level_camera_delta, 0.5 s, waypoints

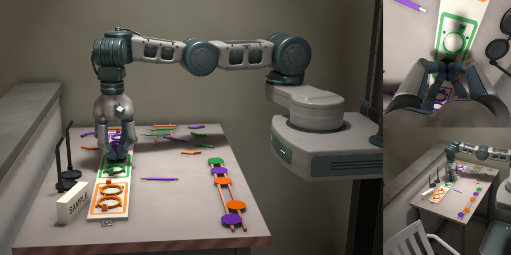R -199 459 1218, 0 100 0, -89 0 46, 11, tips 0 -16 157, 15 0 157, 0 15 157, -15 0 157. Base. Camera 494, 0 31 95, 100 0 0

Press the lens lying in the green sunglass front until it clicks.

R500506500500500500501t500500500i501500501m500501501r499500501 B500500500
